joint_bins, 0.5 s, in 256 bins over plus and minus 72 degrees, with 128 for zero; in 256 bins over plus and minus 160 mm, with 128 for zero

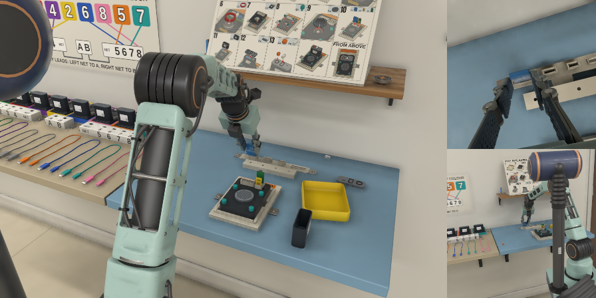R joints -22 26 2 89 -11 32 18, 659 246 57, 54 14 -83, 23 -97 -1, 33. Torso joints 143. Base. Camera -148 -317 578, 68 56 -48, 63 -77 -1

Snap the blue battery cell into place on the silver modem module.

128 126 129 125 129 132 127 33 128 128 128 128
